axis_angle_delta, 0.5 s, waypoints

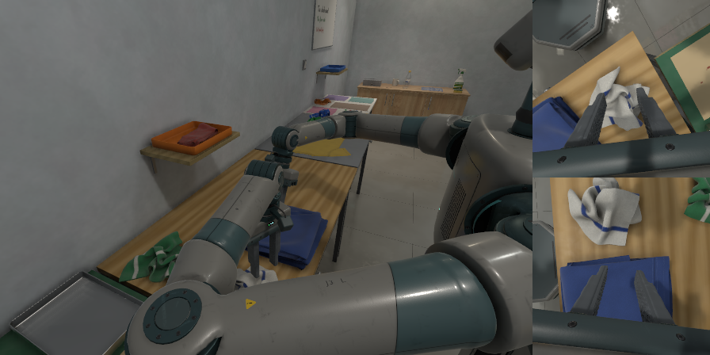R 592 -98 928, 7 31 -95, 97 -22 0, 45. L 500 138 946, 1 -1 -100, 42 91 0, 50. Base. Camera 276 594 1479, 38 -79 -48, -90 -43 -1

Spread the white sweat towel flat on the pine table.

right position: 0.6 2.0 -1.1; rotation: -0.11 0.00 0.99 25.9
left position: -0.6 0.7 -2.8; rotation: -0.10 -0.14 -0.98 20.9
base: 0.0 0.0 0.0
